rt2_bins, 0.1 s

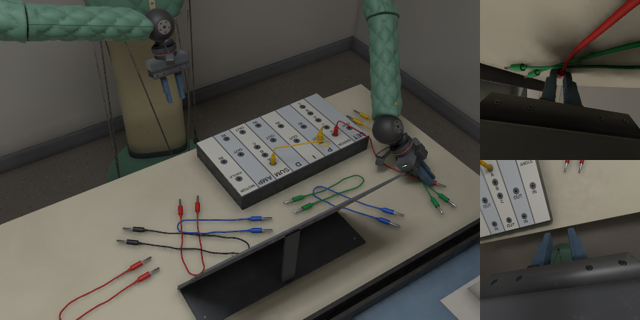R 565 74 1033, 30 10 -95, 33 -94 0, 29. L 845 788 819, 44 60 -67, -80 60 0, 13. Camera 1775 8 1938, -70 15 -70, 21 98 0

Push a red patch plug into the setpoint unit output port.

0 128 128 128 128 128 128 188 128 128 128 128 128 128 255
